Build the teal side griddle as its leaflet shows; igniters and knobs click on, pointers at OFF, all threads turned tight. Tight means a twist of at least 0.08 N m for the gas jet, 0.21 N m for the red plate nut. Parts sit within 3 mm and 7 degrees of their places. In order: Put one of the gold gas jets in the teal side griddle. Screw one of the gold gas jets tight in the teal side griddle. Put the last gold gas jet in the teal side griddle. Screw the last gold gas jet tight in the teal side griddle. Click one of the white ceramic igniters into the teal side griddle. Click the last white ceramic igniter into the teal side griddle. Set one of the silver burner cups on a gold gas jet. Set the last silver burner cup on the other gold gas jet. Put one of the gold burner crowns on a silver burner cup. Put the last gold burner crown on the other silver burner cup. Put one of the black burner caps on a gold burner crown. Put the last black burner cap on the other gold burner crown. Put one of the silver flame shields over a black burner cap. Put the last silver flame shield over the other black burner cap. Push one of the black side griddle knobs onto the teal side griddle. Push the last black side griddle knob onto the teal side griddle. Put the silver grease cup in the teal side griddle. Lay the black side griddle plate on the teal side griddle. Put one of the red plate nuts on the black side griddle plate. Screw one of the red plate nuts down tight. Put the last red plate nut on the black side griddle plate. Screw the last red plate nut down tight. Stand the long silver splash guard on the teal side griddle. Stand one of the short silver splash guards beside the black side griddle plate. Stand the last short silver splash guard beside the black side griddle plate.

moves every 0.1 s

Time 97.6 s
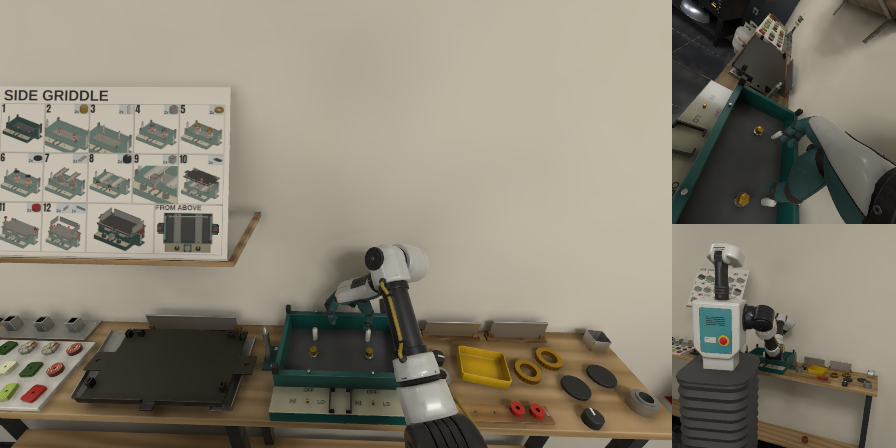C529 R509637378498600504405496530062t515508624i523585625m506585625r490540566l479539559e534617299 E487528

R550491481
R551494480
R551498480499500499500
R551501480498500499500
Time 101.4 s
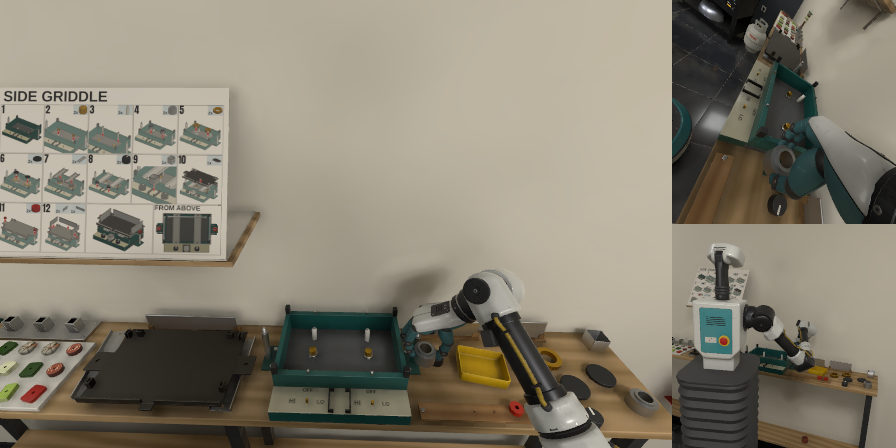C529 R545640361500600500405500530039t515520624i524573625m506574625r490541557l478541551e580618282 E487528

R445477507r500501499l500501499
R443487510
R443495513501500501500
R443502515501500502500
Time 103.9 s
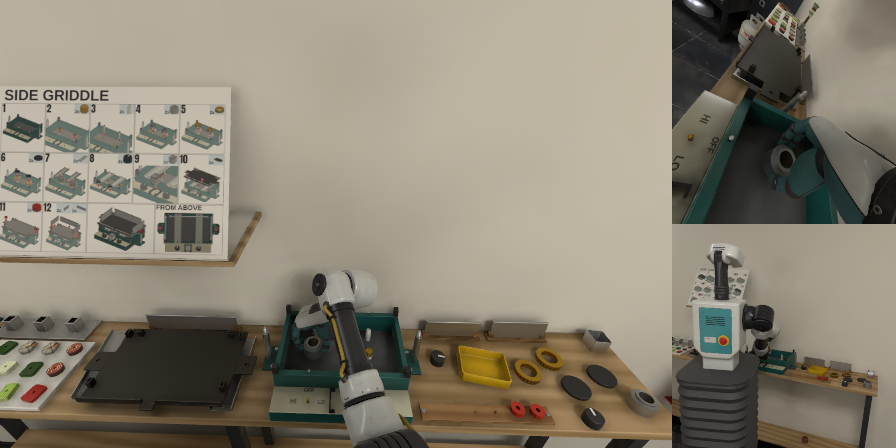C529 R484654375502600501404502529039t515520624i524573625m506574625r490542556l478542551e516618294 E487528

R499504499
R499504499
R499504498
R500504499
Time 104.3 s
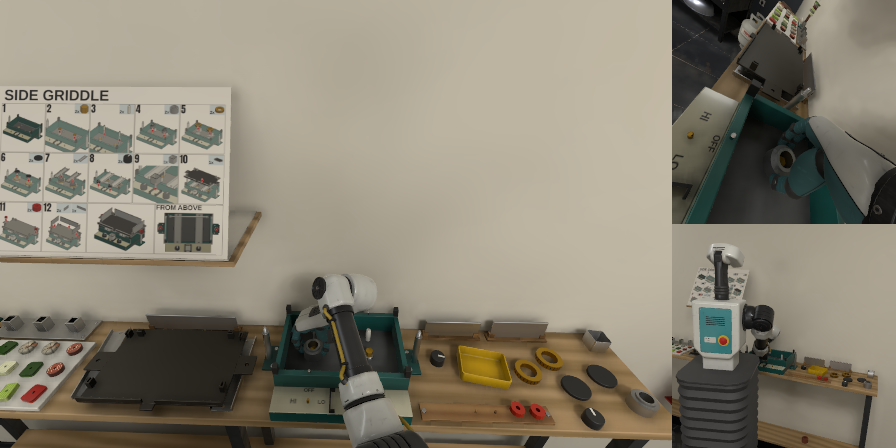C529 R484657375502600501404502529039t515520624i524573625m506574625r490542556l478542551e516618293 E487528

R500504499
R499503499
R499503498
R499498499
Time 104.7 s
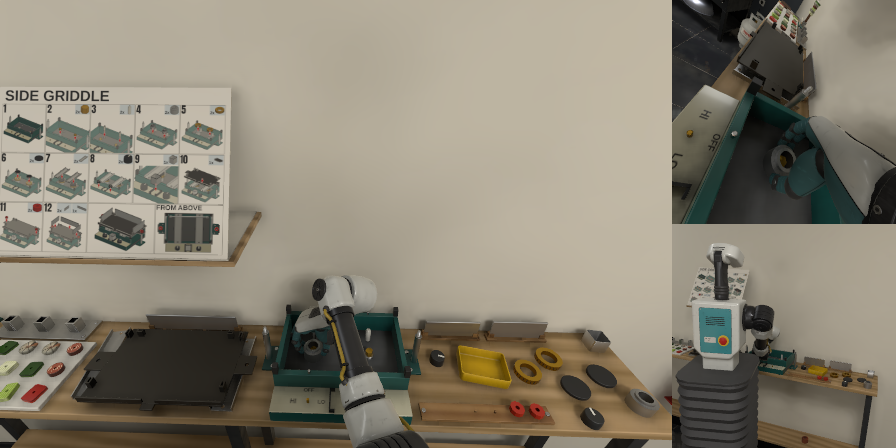C529 R484658376502600502404502529039t515520624i524573625m506574625r490542556l478542551e516618294 E487528

hold
Rt502514497r500501500
hold
hold
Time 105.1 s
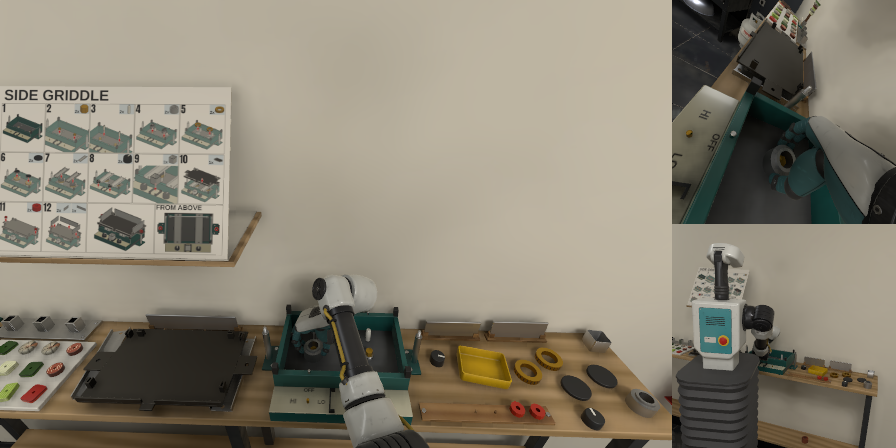C529 R484657376502600501404502529039t515520624i524573625m506574625r490543556l478542551e516618293 E487528

hold
R499499498t501510498i499495499m500495499
Rt500503500i500498500m500498500
Rt500499500i500501500m500501500
Rt500497500i500503500m500504500
Rt500496500i500505500m500505500
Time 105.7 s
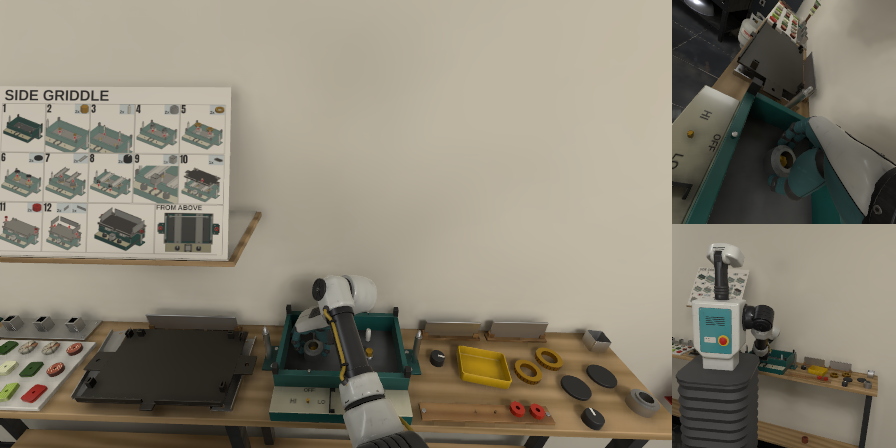C529 R484658375502600501404502529044t515517624i524575625m506576625r490543556l478542551e516618293 E487528

Rt500492500i500509500m500509500r500498503l500498504
Rr500497504l500499503
Rt500496500m500504500r500498507l501498505
hold
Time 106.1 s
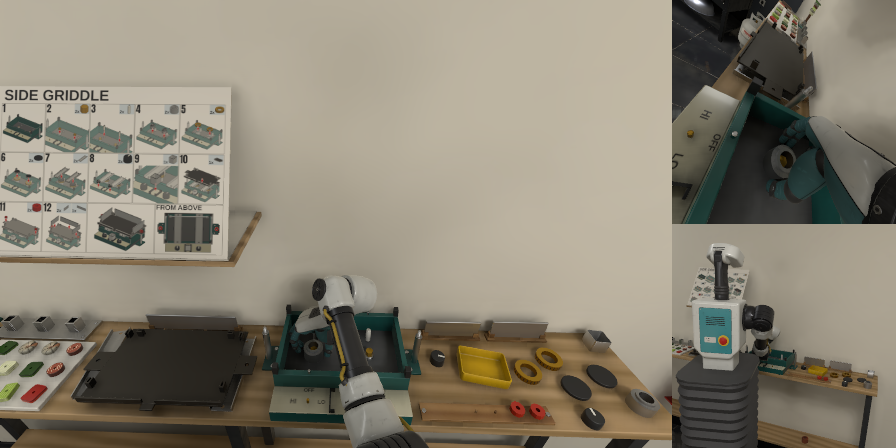C529 R484658375502600501404502529059t515510624i524583625m506584625r490540562l479540555e516618293 E487528

Rr500500504l500500502
Rl500500502
Rr500500502l500499502
Rl501499503
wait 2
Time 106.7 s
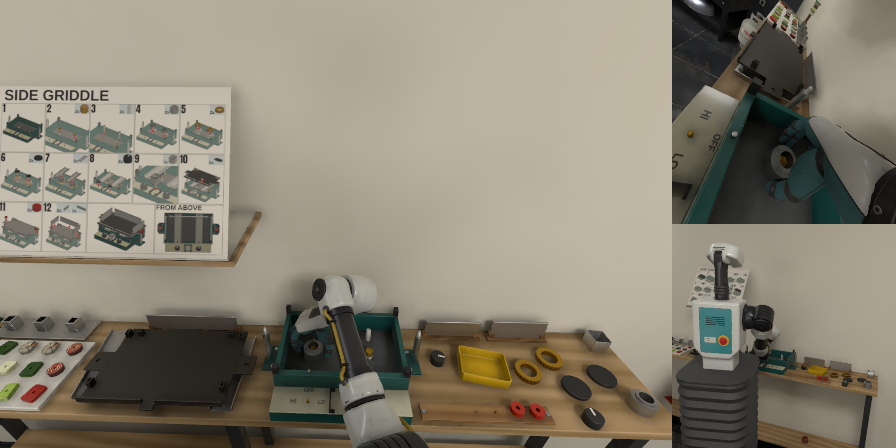C529 R484658375502600501404502529059t515510624i524583625m506584625r490540566l479539560e516618293 E487528

R502483498500501500500t500499500i500502500m500502500
R507469497500503500500
R521462494501507500500m500501500
R535466489500511500500t500499500
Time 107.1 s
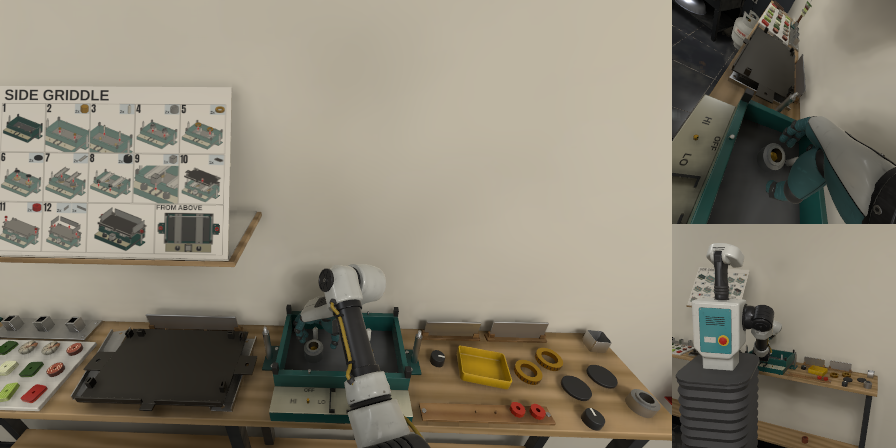C529 R489647374502600502406502535061t515509624i524585625m506585625r490540566l479539560e518619293 E487528

R546472486500514500500
R551476485500516500500
R553479485500516500500
R552480485500516500500
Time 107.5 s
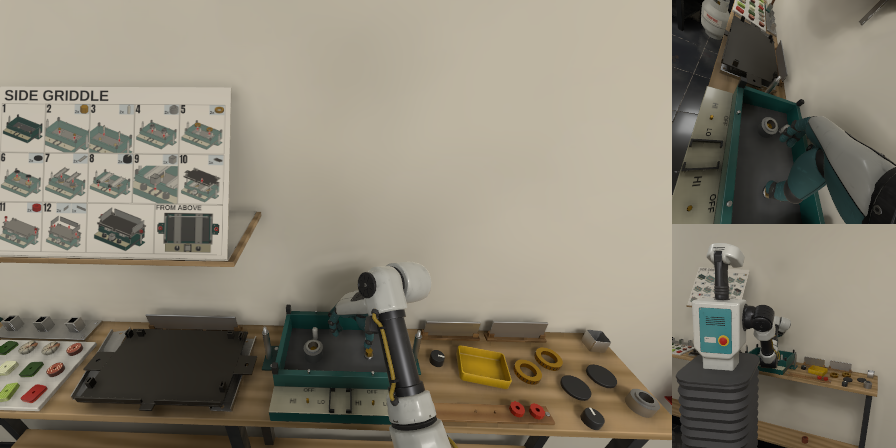C529 R510637369502600502416501554062t515508624i524585625m506585625r490540566l479539560e531626288 E487528

R553482485500517500500
R554483486500518500500
R554486488500519500500
R554490489500519500500
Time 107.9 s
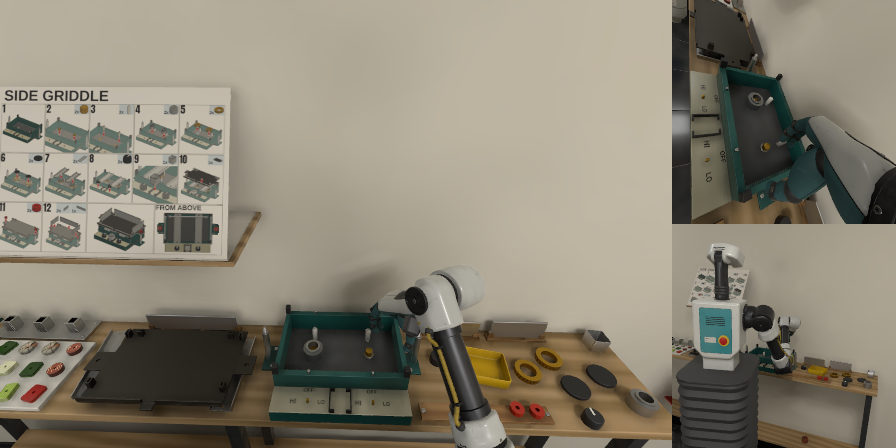C529 R531632363502600502433500574062t515508624i524585625m506585625r490540566l479539560e554628283 E487528

R552494491500520500500
R550497493500520500500
R547500495500520500500
R546503496500520500500
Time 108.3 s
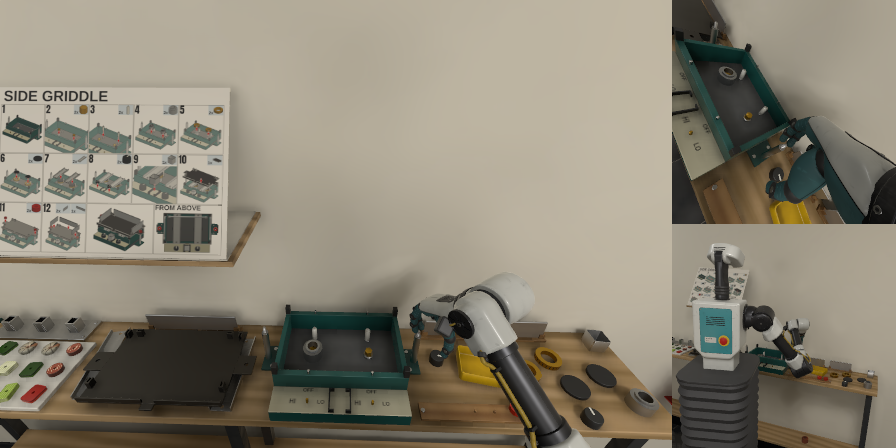C529 R551632361502600501455500589062t515508624i524585625m506585625r490540566l479539560e579623274 E487528

R544506497500520501500
R544508499500521500500
R543510500500521500500
R541512501500520500500
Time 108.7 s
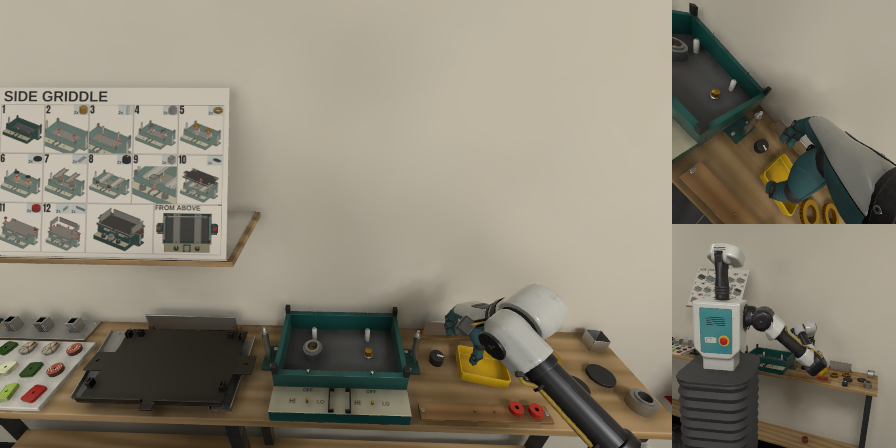C529 R569636361501600500482500598062t515508624i524585625m506585625r490540566l479539560e597612265 E487528

R540514502500520500500
R539514502500520500500
R538514502500520500500
R539514502500520499500
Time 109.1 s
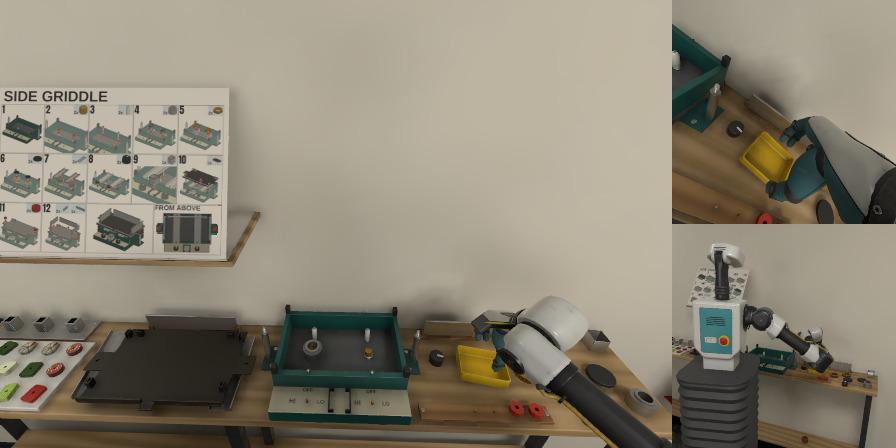C529 R585642362501600499510500600062t515508624i524585625m506585625r490540566l479539560e605605261 E487528

R539514501500520499500
R540513499500520499500
R541511498501520500500
R541510498501520500500
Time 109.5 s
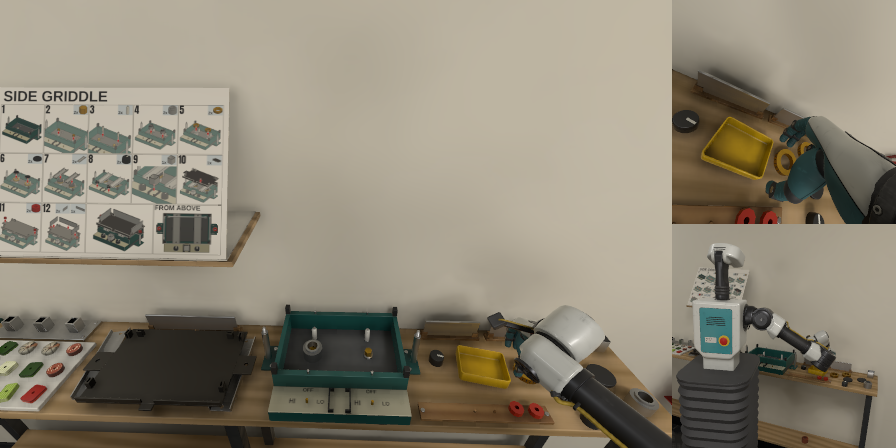C529 R602647361501600500537500593062t515508624i524585625m506585625r490540566l479539560e607602259 E487528

R542509497500521499500
R542508495500520500500
R542506493500520500500
R543504492500520499500
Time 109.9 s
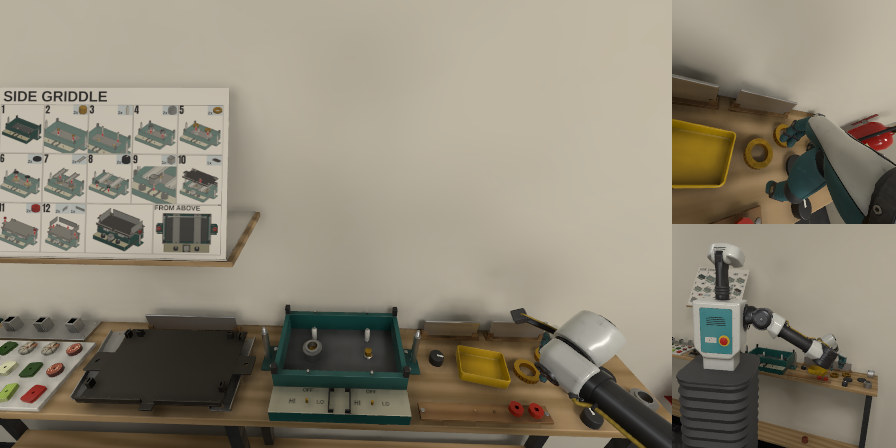C529 R619651359500600499562500579062t515508624i524585625m506585625r490540566l479539560e609598258 E487528

R544503490500520499500
R546501489500520500500
R547498486500520500500
R548497485500520499500
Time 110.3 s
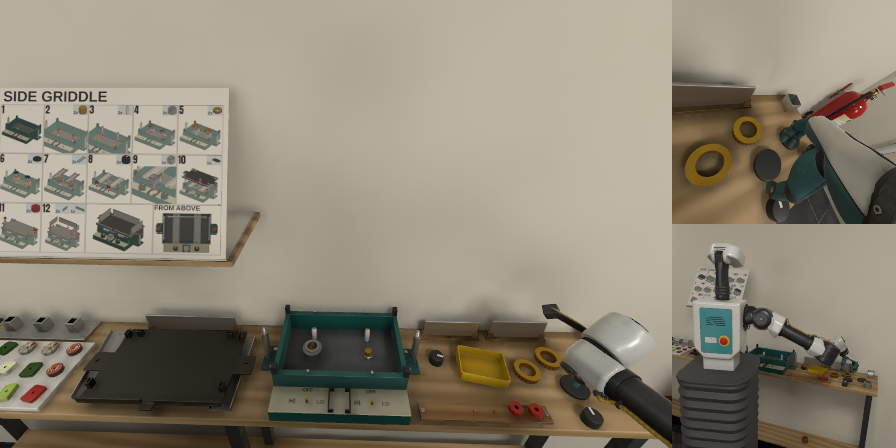C529 R638652355500600500581501559062t515508624i524585625m506585625r490540566l479539560e611594259 E487528

R548496484500520499500
R548495483500520500500
R548494483500520500500
R546496483500519499500
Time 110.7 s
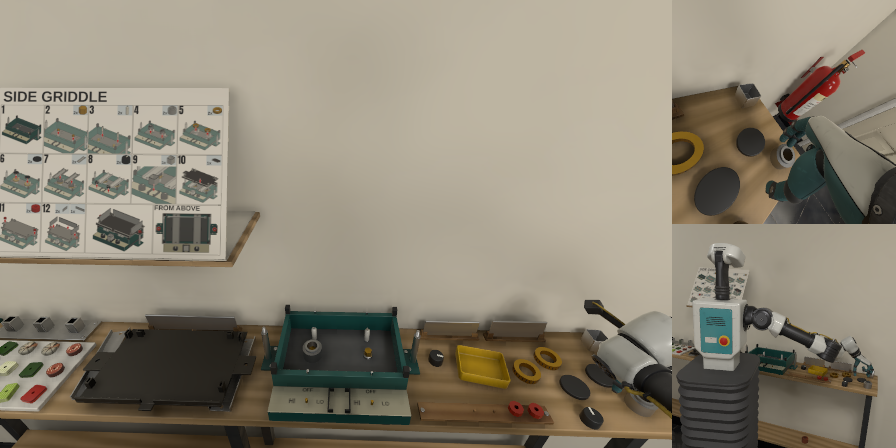C529 R658651349499600500594501534062t515508624i524585625m506585625r490540566l479539560e612590261 E487528

R534504487501515499500
R521511491500510499500
R508510496
R502504498
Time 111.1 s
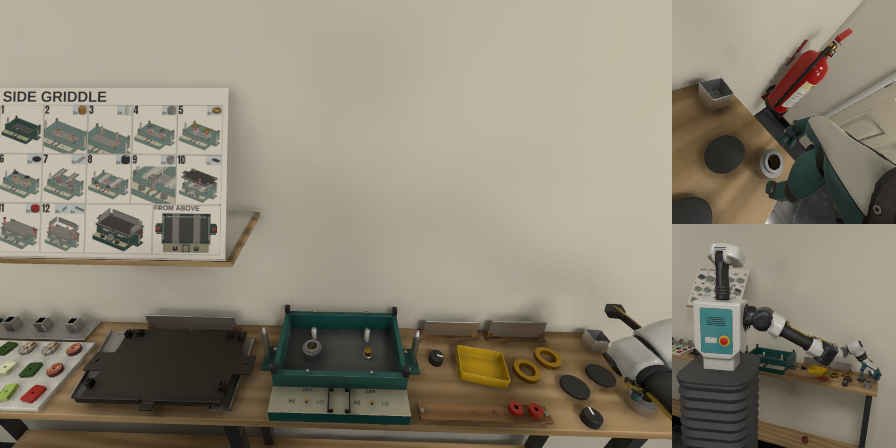C529 R666655346500600500597500522062t515508624i524585625m506585625r490540566l479539560e608596265 E487528

hold
R499498498
hold
hold
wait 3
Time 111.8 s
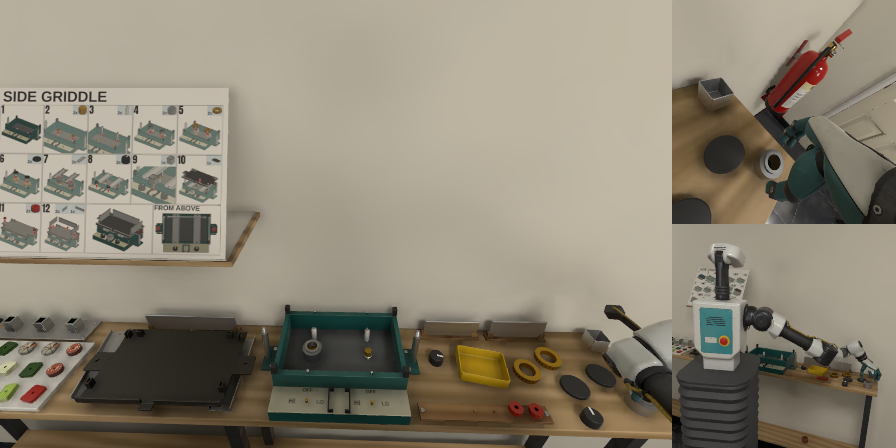C529 R666655346500600500597500523062t515508624i524585625m506585625r490540566l479539560e608597265 E487528

R498497499
hold
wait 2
R499507499
R499515500t500507500i500493500m500494500
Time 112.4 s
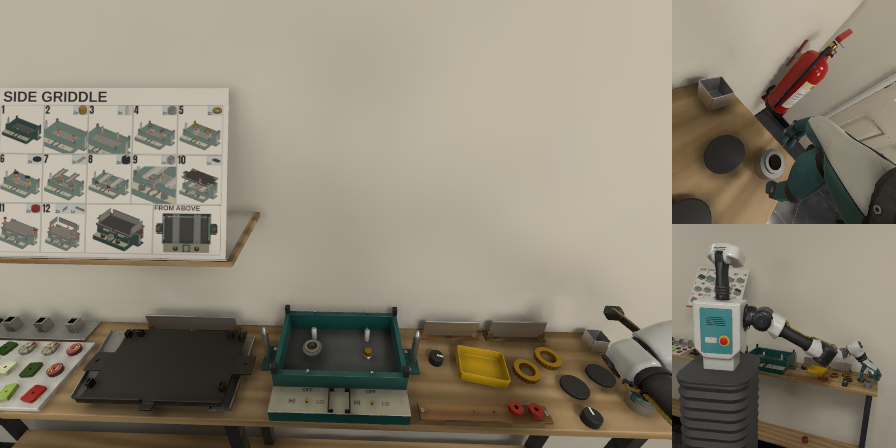C529 R666657346500600500597500523061t515509624i524585625m506585625r490540566l479539560e608597265 E487528

R498519500t500513500i500487500m500488500
R498515500t500512500i500488500m500488500
R498509499t500506500i500497500m500493500
Rt500501500i500501500m500502500l500500499
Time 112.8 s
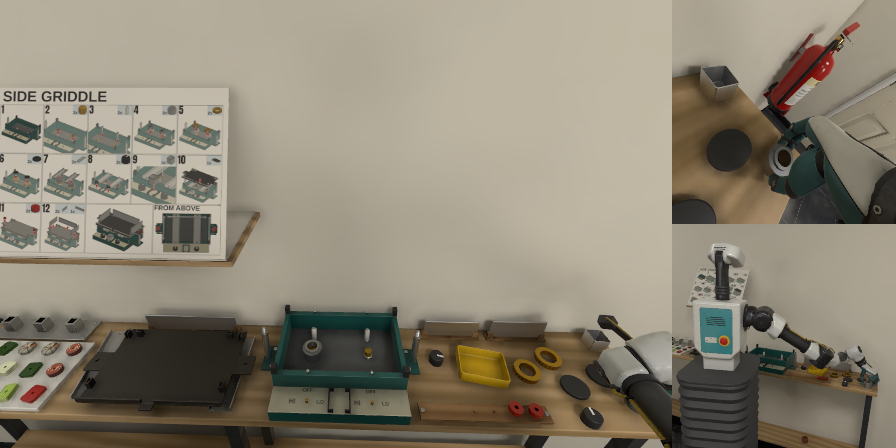C529 R666662346500600500597500523041t515518625i524575625m506574625r490540566l479539560e603602268 E487528

Rt501507499i499499500m500501499r500500497l500500498
Rt501511498i499495499m500498498l501500497
Rt501509498m500496499r500500497
Rt501512498i499490499m500492499r500500497l501501497
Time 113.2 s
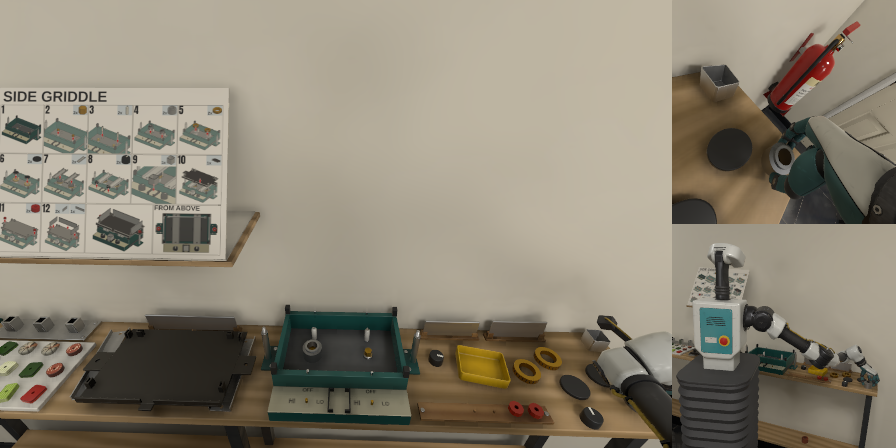C529 R666663346500600500597500523039t515521624i523575625m506575625r490540563l480539557e603603268 E487528

Rr500500497
Rr500500497l500500498
Rt501513498m500495499r500500497l500500498
R497490500l500500498
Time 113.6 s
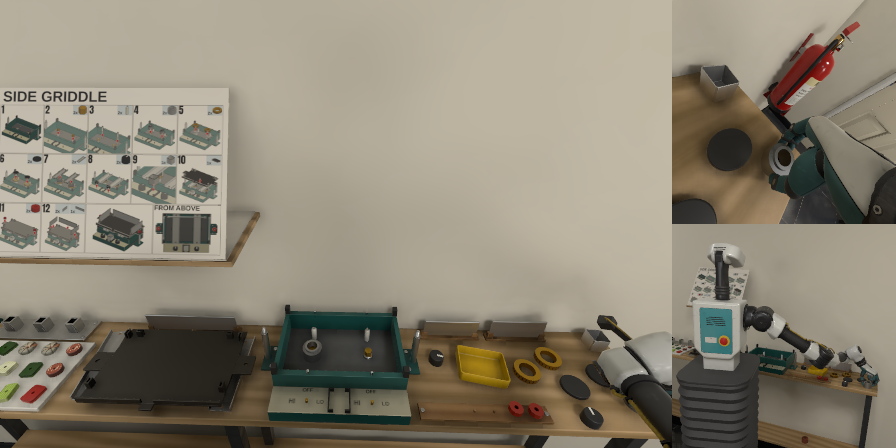C529 R666662346500600500597500523039t515520624i523574626m506573625r491540559l479539553e603603268 E487528

R493477501500498501500
R481469506500493501500r499501498l500501499
R464472511499487501500
R450478515499483502500
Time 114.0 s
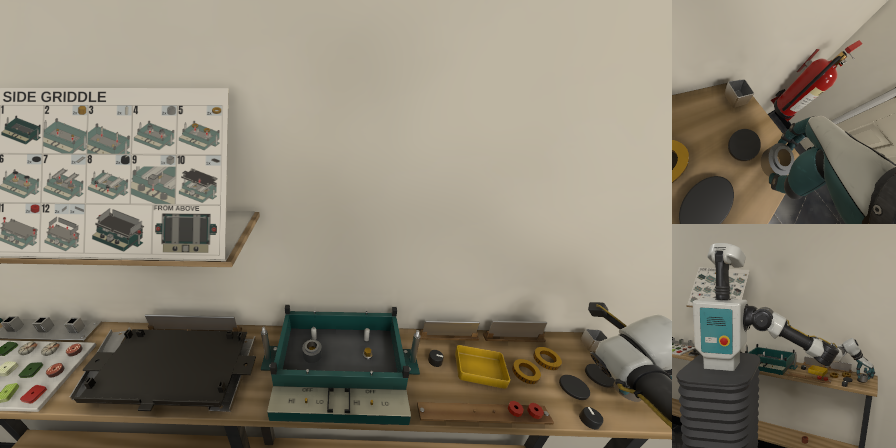C529 R656653350499600499594501534039t515520624i523574626m506573625r490541557l479540552e609596263 E487528

R445482517498481502500r500501499l500501499
R445485519498480503500
R445486519498480503500
R445486519499480503500t500514497i500492498r500502499
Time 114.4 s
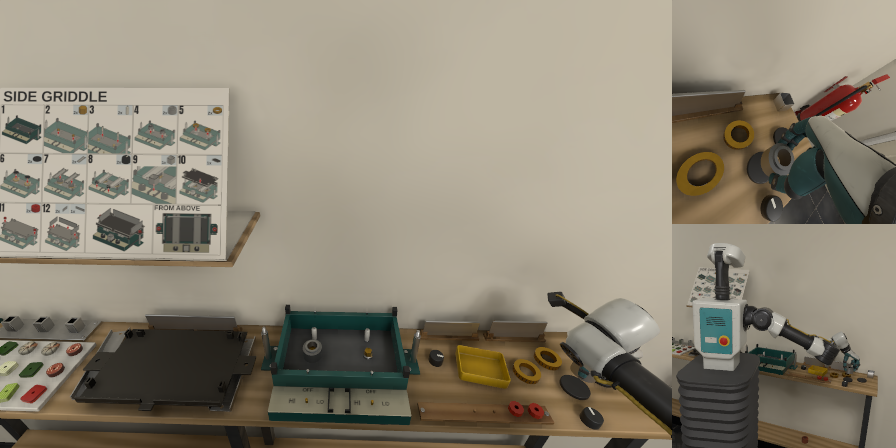C529 R635648357497600496581505558039t515520624i523574626m506573625r490542556l478541551e610594262 E487528

R445485518499480502500
R445485518499480502500
R444484517499479502500
R445484515499480502500
